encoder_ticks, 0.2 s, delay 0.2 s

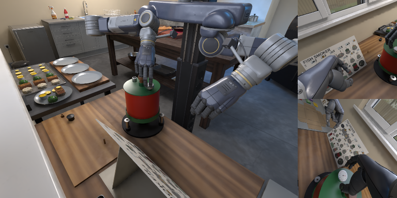R joints 8 99 -78 113 69 -84 67, 343 93 281, -1 -1 -100, 77 64 -2, 55, tips 15 12 124, 24 81 125, 6 82 125, -10 40 66, -21 39 60. L joints 106 91 -78 108 119 -67 -5, 368 349 282, -8 -37 -93, -98 20 0, 10, tips 15 -29 125, 16 -65 126, 6 -43 74, -10 -40 66, -22 -39 60. Torso joints 594. Base. Camera 741 526 582, -56 -61 -56, -74 67 0
2135,3169,1162,3336,2837,1097,2811,55,15,12,124,24,81,125,6,82,125,-10,40,66,-21,39,60,3252,3081,1157,3277,3407,1291,1996,10,15,-29,125,16,-65,126,6,-43,74,-10,-40,66,-22,-39,60,594,0,0,2048

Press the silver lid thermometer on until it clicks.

2140,3149,1133,3350,2801,1117,2825,51,15,15,124,24,79,125,6,80,125,-10,40,66,-21,39,59,3252,3081,1157,3277,3407,1291,1997,11,15,-29,125,15,-65,126,6,-43,74,-10,-40,67,-21,-39,59,594,0,0,2048
